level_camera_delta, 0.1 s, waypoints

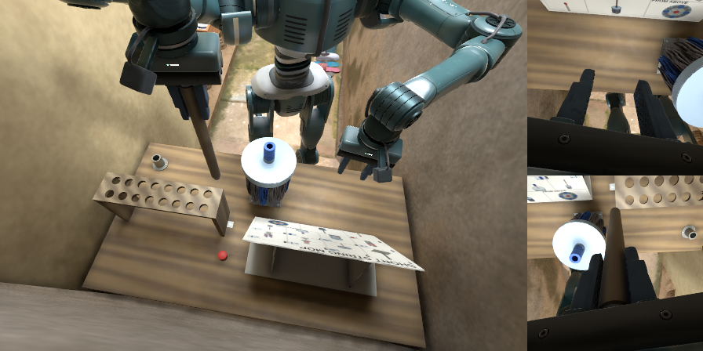R -110 305 292, 0 100 1, -100 0 -2, 22. L 219 493 287, 0 100 0, -95 0 32, 43. Base. Camera 841, 1 87 49, 100 -2 0

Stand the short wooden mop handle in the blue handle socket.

R555495549501480500478 L500500500500501500500 B500500500
